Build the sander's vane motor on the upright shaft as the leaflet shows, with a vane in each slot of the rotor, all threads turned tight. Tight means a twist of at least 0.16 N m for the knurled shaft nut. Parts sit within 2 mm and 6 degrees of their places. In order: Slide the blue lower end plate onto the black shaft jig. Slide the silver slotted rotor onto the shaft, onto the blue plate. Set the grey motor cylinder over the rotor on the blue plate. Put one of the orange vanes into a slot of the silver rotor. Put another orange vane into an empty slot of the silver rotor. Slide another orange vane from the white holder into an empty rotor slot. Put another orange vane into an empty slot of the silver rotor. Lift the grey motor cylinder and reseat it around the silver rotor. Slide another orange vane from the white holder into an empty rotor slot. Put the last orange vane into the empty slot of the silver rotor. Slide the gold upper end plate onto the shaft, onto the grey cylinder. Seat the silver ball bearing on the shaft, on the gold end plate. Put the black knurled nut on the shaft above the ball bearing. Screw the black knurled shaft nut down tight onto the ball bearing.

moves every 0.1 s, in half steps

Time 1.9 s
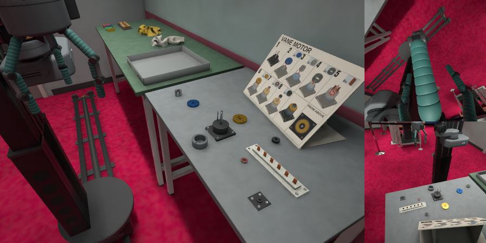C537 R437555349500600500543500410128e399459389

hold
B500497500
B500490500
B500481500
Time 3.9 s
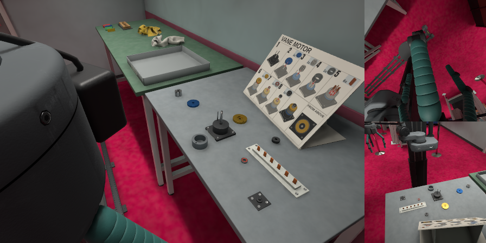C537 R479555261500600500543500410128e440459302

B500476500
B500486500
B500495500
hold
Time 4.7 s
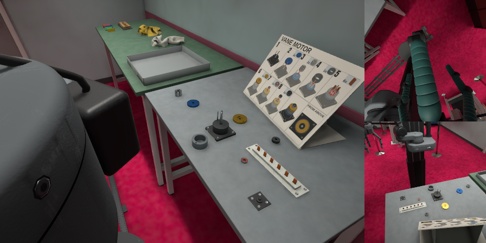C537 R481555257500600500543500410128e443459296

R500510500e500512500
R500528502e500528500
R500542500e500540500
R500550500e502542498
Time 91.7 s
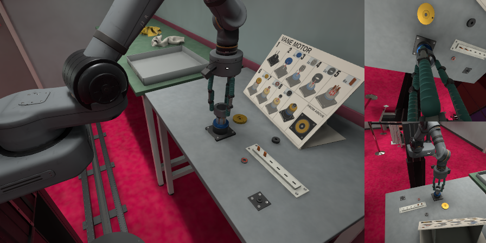C537 R531605409500600500600500491057e494494380

hold
hold
hold
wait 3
R500500500
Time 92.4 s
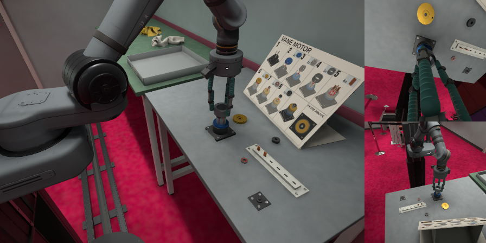C537 R531604409500600500600500491057e494494380

R500504500500502500500
R502508498
R500510498
R500508498
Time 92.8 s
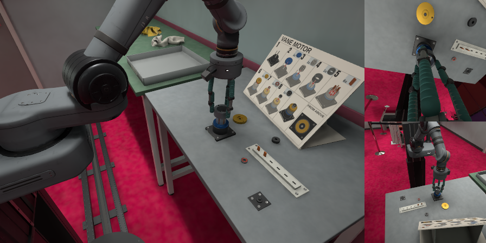C537 R531606409500600500600500490057e495495380

R500508500
R500508500
R500508500
R500508500
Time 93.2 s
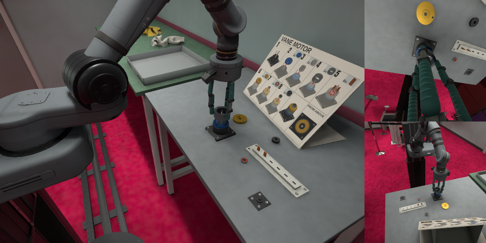C537 R531608409500600500600500490057e495496381

R500508500
R500510500
R500510500
R500508500
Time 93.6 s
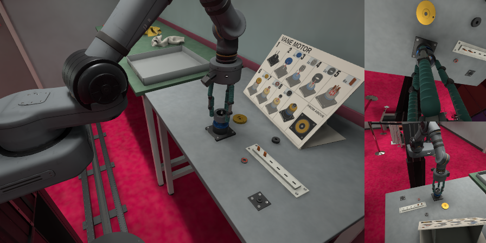C537 R531611409500600500600500490057e496497382

R500506500
R500508500
R500508500
R500508500
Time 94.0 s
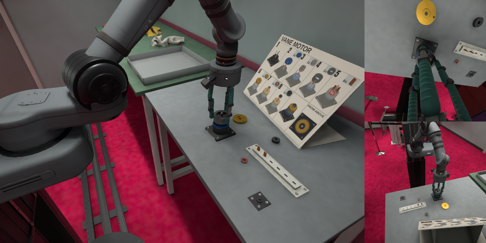C537 R531613409500600500600500490057e497498382

R500508500
R500510500
R500508500
R500506500
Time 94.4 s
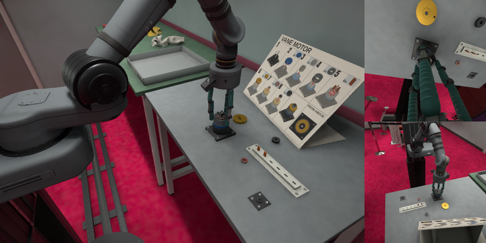C537 R531615409500600500600500490057e498499383

hold
R500502500500500500500
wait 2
R500498500
hold
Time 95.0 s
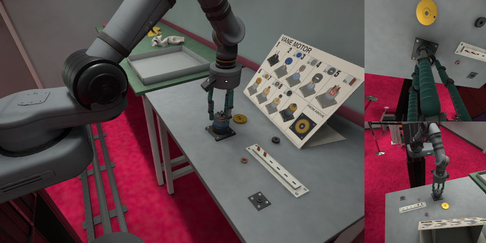C537 R531615409500600500600500490057e498499383

hold
hold
R500500500500500500513
hold
hold
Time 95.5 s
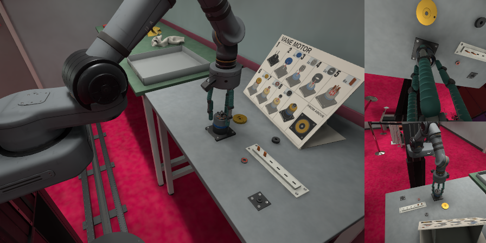C537 R531615409500600500600500491062e498499383

hold
hold
hold
R500494500
R500482500
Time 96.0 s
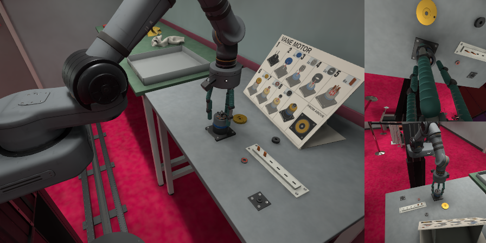C537 R531614409500600500600500490070e498499383

R500462498
R502442498500494500500
R509440489500484500500
R528456472500468500500
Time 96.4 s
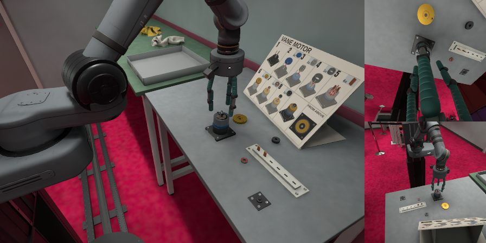C537 R532602407501600500600499499070e494494379

R548478450500452500500
R563502433500442502500
R572518424500436502500
R574530424500432500500
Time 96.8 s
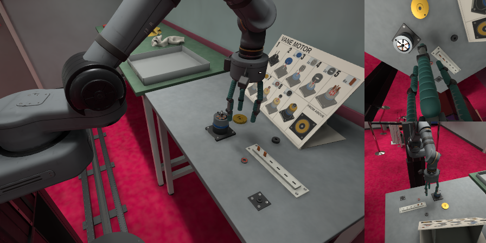C537 R546603393499600500591500542070e501497370

R568538428500432498500
R557548439500436498500
R544550454500446498500
R526544476500460498500
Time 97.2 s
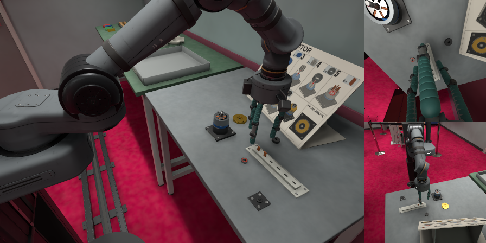C537 R557612381499600500567500575070e511507362

R509530493500474498500
R500514500500488498500
hold
hold
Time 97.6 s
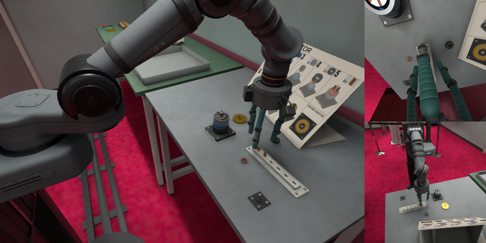C537 R558616380500600500557500582070e513509362

hold
hold
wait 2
R502518500500500500460
R502534500500500500460
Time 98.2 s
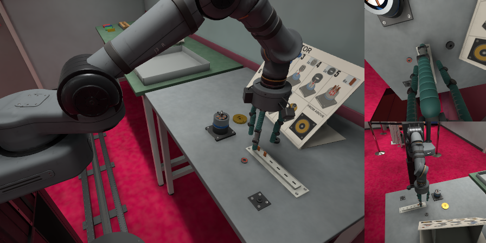C537 R558619380500600500557500582065e513510362

R502538500500500500460
R500530500500500500460
R500516500500500500465
hold
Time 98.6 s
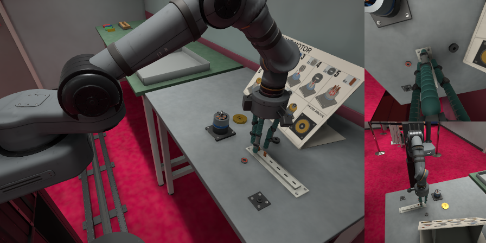C537 R558624380500600500557500582031e515514363

hold
hold
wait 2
R500500500500500500482
hold
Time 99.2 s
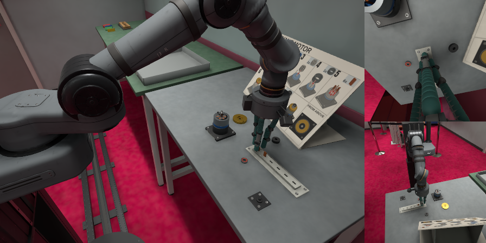C537 R558624380500600500557500582018e515514363

hold
hold
hold
hold
